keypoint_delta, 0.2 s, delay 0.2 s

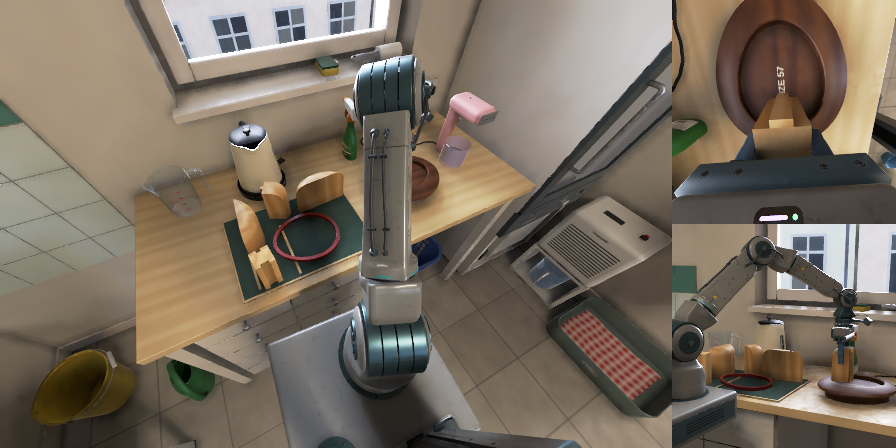R 199 563 691, 2 100 0, 44 0 -90, 53. Base. Head -22 53. Camera 696, 0 80 60, 100 0 0

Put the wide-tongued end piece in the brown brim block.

R498509499505501491496501509 B500500500
